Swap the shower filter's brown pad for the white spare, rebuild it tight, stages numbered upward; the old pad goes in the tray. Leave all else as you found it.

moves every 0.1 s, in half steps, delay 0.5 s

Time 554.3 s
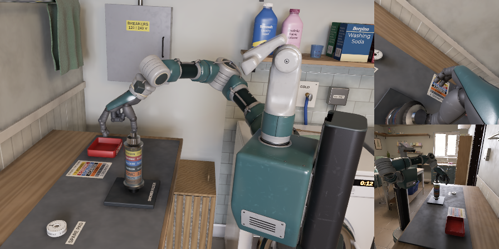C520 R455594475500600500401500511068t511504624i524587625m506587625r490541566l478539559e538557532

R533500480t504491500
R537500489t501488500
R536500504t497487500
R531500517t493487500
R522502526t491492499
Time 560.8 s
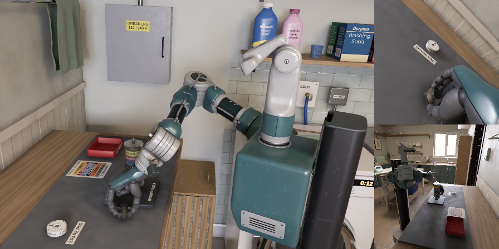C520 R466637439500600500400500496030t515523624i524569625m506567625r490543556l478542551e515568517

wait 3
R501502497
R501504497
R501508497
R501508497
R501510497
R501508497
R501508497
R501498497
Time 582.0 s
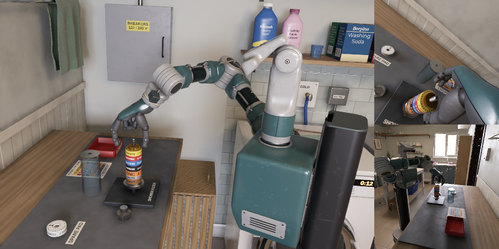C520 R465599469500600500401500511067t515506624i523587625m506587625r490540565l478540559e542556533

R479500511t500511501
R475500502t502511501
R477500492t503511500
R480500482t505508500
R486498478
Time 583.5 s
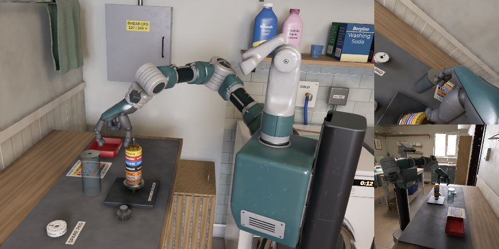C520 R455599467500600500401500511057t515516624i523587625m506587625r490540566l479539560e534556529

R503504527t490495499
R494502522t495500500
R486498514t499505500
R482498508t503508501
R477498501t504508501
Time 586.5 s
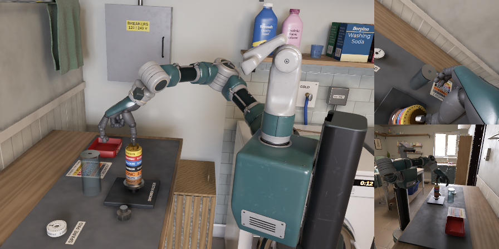C520 R455599473500600500401500511068t510505624i523587625m506587625r490540566l479539560e538557532

R526500485t504494499
R527500493t500493500
R527500502t498491500
R524500510t495491500
R520500518t492492499
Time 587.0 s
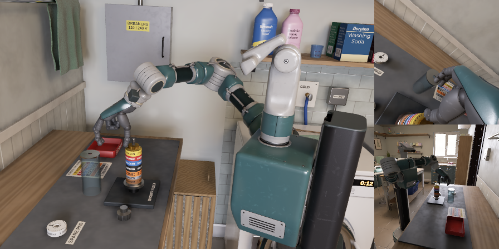C520 R455599467500600500401500511061t519511625i523587625m506587625r490540566l479539560e533556528

R514500518t490494499
Rt489498499
R500502504t490502500
R498502501t492504500
Rt495505500
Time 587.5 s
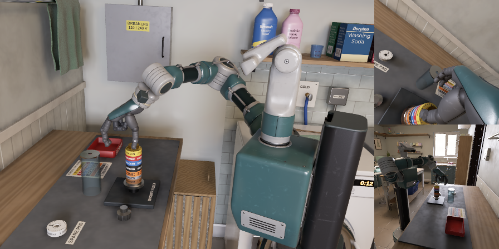C520 R460599467500600499401500512067t524506625i523587625m506587625r490540566l479539560e536556530

R499500503t498507500
R496500512t499508501e510500504
R491500519t501508501
R484500518t501509501
R478502509t502510501
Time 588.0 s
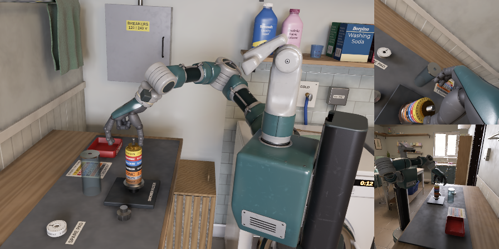C520 R461599470500600500401501512073t512500624i523587625m506587625r490540566l479539560e538557532

R475500502t503510501
R477500492t505506500
R480498484t505503500
R487498479t504499500
R493498477t503497500
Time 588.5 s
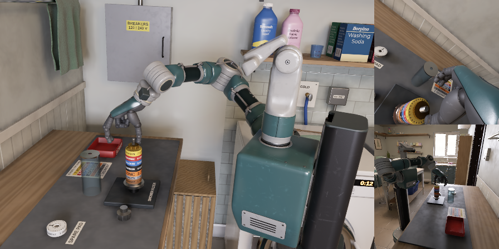C520 R459599474501600500401501512069t510503624i523587625m506587625r490540566l479539560e540557533

R501500476t503495500
R509500475t501495500
R517498478t500494500
R524498484t500492500
R529500492t500489500
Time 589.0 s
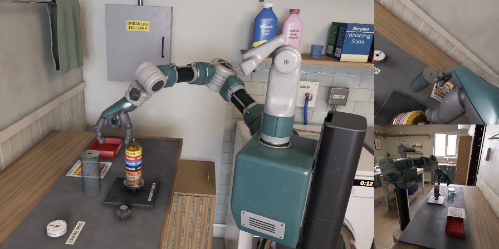C520 R454599471500600500401500511061t515512625i523587625m506587625r490540566l479539560e535557530

R530502500t498486499
R526502511t495486499e521498513
R519502520t492489499
R511502526t491493499
R500504526t491498499
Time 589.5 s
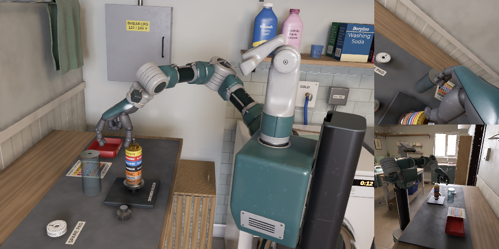C520 R456598466500600500401500511058t518515625i523587625m506587625r490540566l479539560e534556528

R492502523t494502500
R485500515t497504500
R480498508t501506501
R477498501t503506501
R477500492t505506501
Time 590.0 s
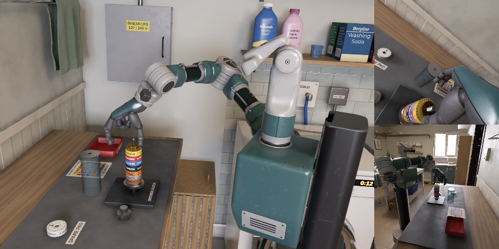C520 R461598470500600500401500512074t515498624i523587625m506587625r490540566l479539560e539556531

R480500484t505505501
R486500478t506506501
R492500471t507505501
R502500469t508502500
R512500471t508499500
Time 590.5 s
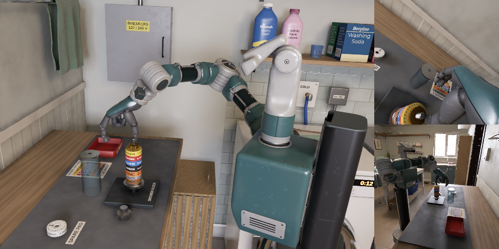C520 R456598474500600500401500511070t511503624i523587625m506587625r490540566l479539560e538558532

R519498479t504497500
R525500487t502495500e510492502
R526502496t500492500
R528502504t498490500
R524502512t494490500
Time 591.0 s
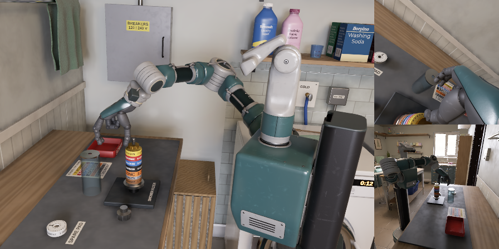C520 R454598469500600500401500511061t517511625i523587625m506587625r490540566l479539560e534557529

R518502518t491490500
R510500524t489492499
R501502528t488496499
R504502524t489502499
R523502519t493505500
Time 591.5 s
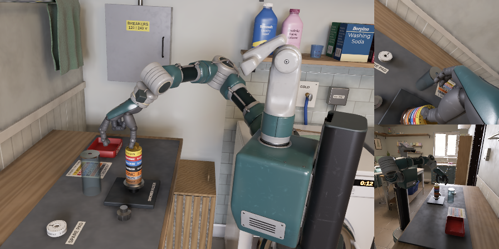C520 R459598467500600500401500511062t524510625i523587625m506587625r490540566l479539560e536555529

R539500499t499505500
R539500473t504504501
R525502461t505503501e496486491
R511502474
R504502490
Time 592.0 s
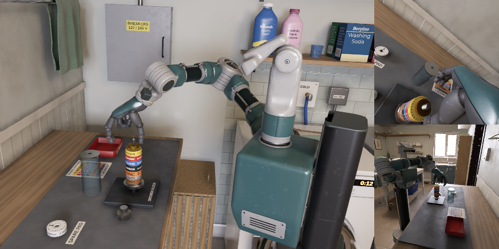C520 R462598473501600500401501512071t511501623i523587625m506587625r490540566l479539560e542558534

hold
hold
Rt500504500i500494500m500495500
hold
Ri500494500m500495500
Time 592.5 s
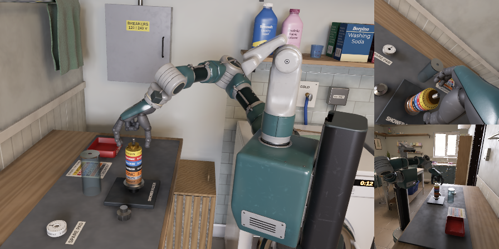C520 R468599468500600500401500511067t515506625i523587625m506587625r490540566l479539560e542555533

Rt500504500i500495500m500495500
Rt500504500i500495500m500495500
Rt500504500i500495500m500495500
Rt500504500i500495500m500495500
Rt500504500i500496500m500495500
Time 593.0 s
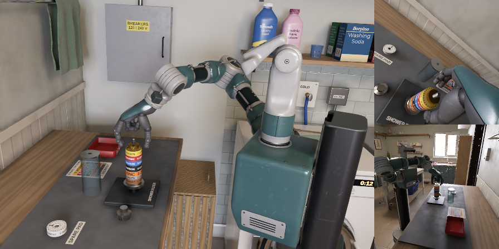C520 R468599469500600500401500511059t515509625i523582625m506583625r490540566l479539560e542555533

Rt500504500i500496500m500495500
Rt500504500i500496500m500495500
Rt500505500i500496500m500495500
Rt500505500i500496500m500495500
Rt500505500i500496500m500495500
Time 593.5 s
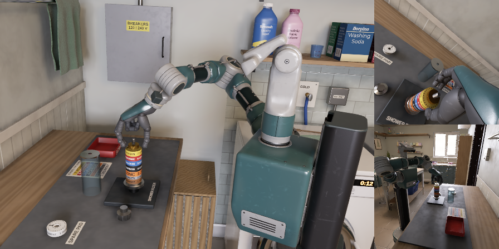C520 R468599469500600500401500511045t515515625i523574625m506575626r490540566l479539560e542555533

Rt500505500i500496500m500495500
Rt500505500i500496500m500494500
Rt500505499i500496500m500499499
Rt500501500i500498500m500500499
Rt500507498i500498499m500495498r500500499l500500499
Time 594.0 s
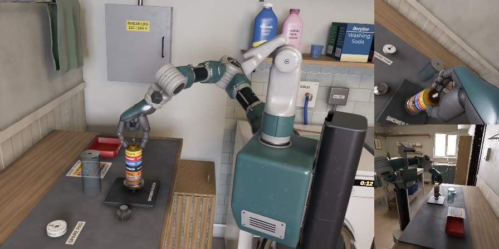C520 R468599469500600500401500511032t515521625i523568625m506567626r490540566l479539560e542555533

Rt501514497i499495498m500491497r500500497l500500497
Ri499494498l501500497
R501498497500496500500r500500497
R501496497500488500500r500500497l501501497
R501494497500478500500
R501494497501468502500r500500497
R501492497501466502500t500514496i499494498m499491497r500500497l500500498
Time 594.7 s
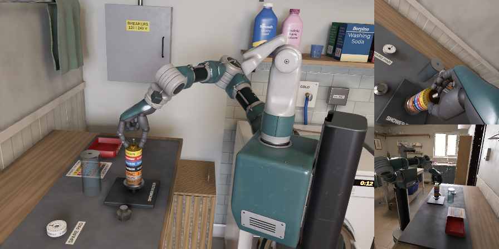C520 R468599469500600500401500511025t515526624i524566625m506565625r490540565l479539559e542555533

R501492497501470502500t500516495i499493498l500500498
R500492496500480500500t499518495i499492498m500490496r500501497l500500498
R500492496500490500500m500490496l500501498
hold
R501498497500500500500t499514496i499495499m500492497r499501499
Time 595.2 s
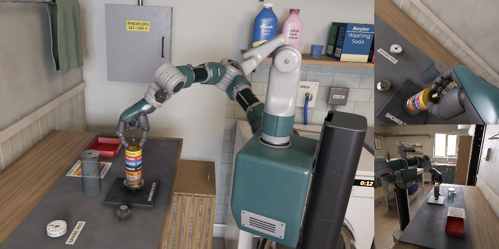C520 R468599469500600500400500497024t516526624i523565625m506565625r490540561l479540555e543558536

Rt501510497i500497499m500492497l500501499
R501498497t501512496m500491496r499502499
R501484497t501513496i500496499
R502468495m500490496
R502458488t501512496i499495499m499491497e502476488
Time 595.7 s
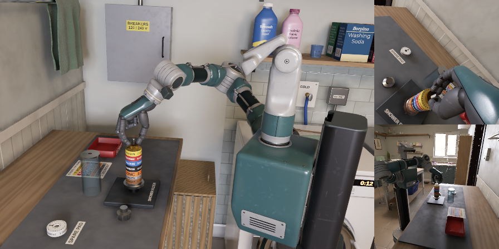C520 R468597468500600500402500481015t516532623i523561624m506563625r491541557l479541552e544561537

R497468473500502500500m500496500
R496494448500504500500t500504499i500497500
R497508451t500503500i500497500m500497500
Rt498492505i501502502m500501503r500498510l501497509
Rt498494505i501500502m500500503
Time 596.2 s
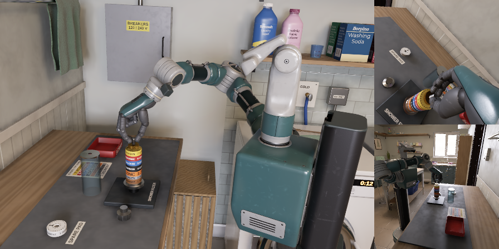C520 R468594469500600500402500481004t516537622i523557623m506556622r490543556l478542551e544560537

R502500499t499496503m500499502
Rt500501501m500500501r500500502l500500502
R501498497500504500500t500493500i500506500m500510500r500500501
R502496506500510500500t500486500i500513500m500516500
R503496512500518500500t500481500i500517500m500520500
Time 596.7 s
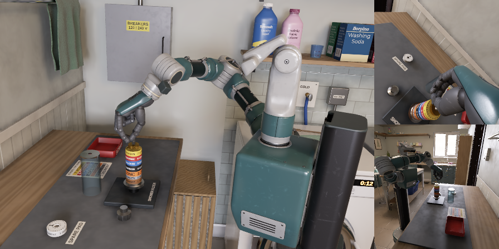C520 R467592460500600500401500483000t516544621i523555624m506552623r490542558l479541552e540555532

R504496514502526499500t500483500i500516500m500516500
R504496514502532499500
R503496512500534500500
R504494514500534500500
R504494516500532500500
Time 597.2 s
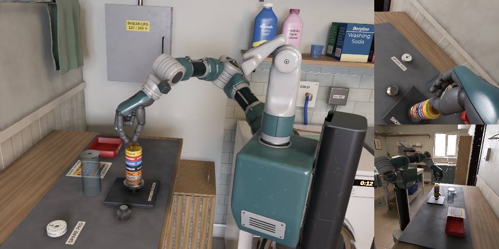C520 R467591461500600500401500486012t515534624i524561625m506561625r490541566l479539560e541555532

R504494514502528499500
R503496512502522499500e505484491
R501498508500514500500
hold
hold
